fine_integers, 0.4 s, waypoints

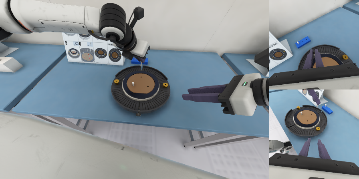R 397 -139 114, 36 53 -77, 82 -57 0, 33. L 547 91 136, 62 -19 -76, -30 -95 0, 9. Camera 142 19 412, 59 16 -79, 26 -97 0
39663,-13885,11361,-23794,-12417,-8641,3275,54746,9109,13613,28235,-4296,10360,945

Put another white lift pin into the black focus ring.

39746,-13884,11463,-23773,-12442,-8583,3275,49724,7756,12213,28455,-3631,10310,45
